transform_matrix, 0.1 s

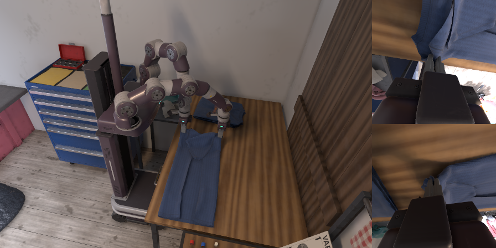R 537 51 891, 0 0 -100, 0 -100 0, 4. L 309 44 894, 0 0 -100, -1 -100 0, 8. Base. Camera 499 -1060 1865, -12 76 -64, 98 19 3
right matrix: 1.000 0.002 -0.003 0.537 0.002 -1.000 0.004 0.051 -0.003 -0.004 -1.000 0.891; gripper: 0.004
left matrix: 1.000 -0.007 0.003 0.309 -0.007 -1.000 -0.001 0.044 0.003 0.001 -1.000 0.894; gripper: 0.008
base: 0.000 0.000 0.000

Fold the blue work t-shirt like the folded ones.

right matrix: 1.000 0.002 -0.004 0.537 0.002 -1.000 0.002 0.044 -0.004 -0.002 -1.000 0.900; gripper: 0.000
left matrix: 1.000 -0.008 0.000 0.309 -0.008 -1.000 -0.002 0.038 0.000 0.002 -1.000 0.902
